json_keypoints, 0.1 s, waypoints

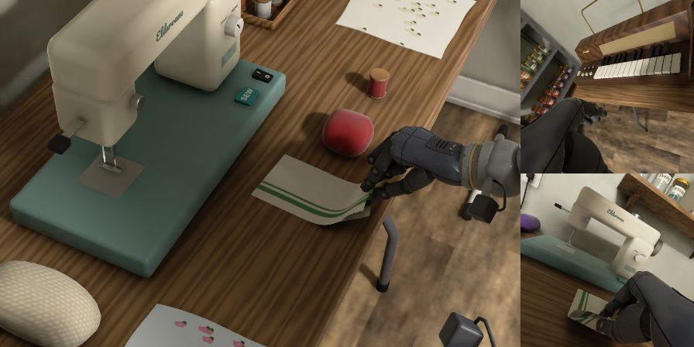R 169 -589 827, 44 -30 -85, 47 -73 50, 0, tips 15 39 126, 16 52 126, 6 44 70, -10 41 62, -21 40 56. L 420 -82 984, 0 0 -100, -100 0 0, 96, tips 15 12 123, 21 -106 124, 4 -106 125, -13 -107 122, -28 -104 102. Camera 606 113 1680, -25 -65 -72, -94 33 3
{"right": {"points": [115.8, -553.9, 928.4, 164.3, -582.1, 821.9, 173.7, -596.6, 831.9], "thumb": [14.5, 38.6, 125.6], "index": [16.4, 52.3, 125.8], "middle": [6.3, 44.0, 69.7], "ring": [-10.3, 40.8, 62.0], "little": [-21.5, 39.9, 56.0]}, "left": {"points": [420.1, -82.4, 1103.5, 361.9, -82.2, 983.6, 477.9, -82.2, 983.4], "thumb": [15.0, 12.0, 123.1], "index": [21.1, -105.7, 124.2], "middle": [4.0, -106.2, 125.3], "ring": [-12.5, -106.9, 121.5], "little": [-28.2, -104.4, 102.2]}}

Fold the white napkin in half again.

{"right": {"points": [141.5, -585.5, 957.9, 176.9, -599.3, 843.6, 187.3, -614.9, 850.5], "thumb": [15.1, 45.7, 124.4], "index": [17.6, 47.3, 124.1], "middle": [6.3, 44.0, 69.6], "ring": [-10.5, 41.0, 62.5], "little": [-21.0, 39.3, 56.0]}, "left": {"points": [420.4, -82.8, 1103.6, 362.3, -82.7, 983.6, 478.3, -82.8, 983.5]}}
